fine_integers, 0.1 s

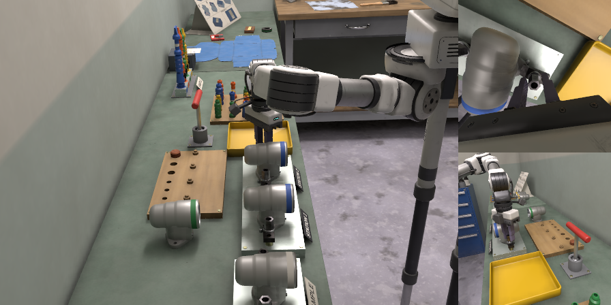R 584 -158 77, 0 0 -100, 60 -80 1, 28. Base. Camera 600 1145 746, 6 -88 -46, -100 -4 -5
58422,-15849,7733,29731,9971,26,2802,0,0,0

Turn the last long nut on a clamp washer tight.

58440,-15859,7732,29085,11741,-80,2,-5,-10,0
